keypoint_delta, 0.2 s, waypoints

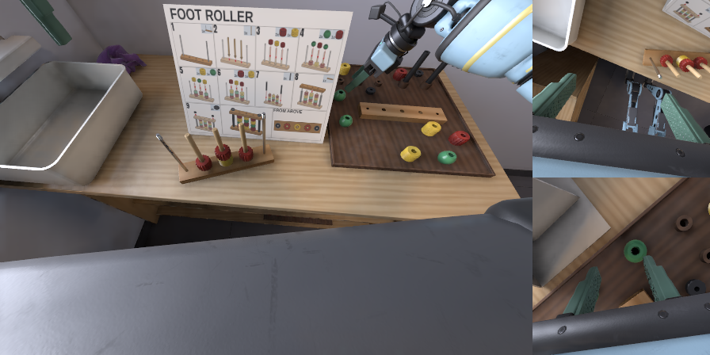R 264 346 503, -35 91 20, 53 2 85, 56. L -328 117 264, 1 100 -9, 100 0 10, 110. Base. Head -6 63. Camera 1203, 0 89 46, 100 0 0

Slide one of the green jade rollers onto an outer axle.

R498521517496497513504495508 L500500500 B500500500
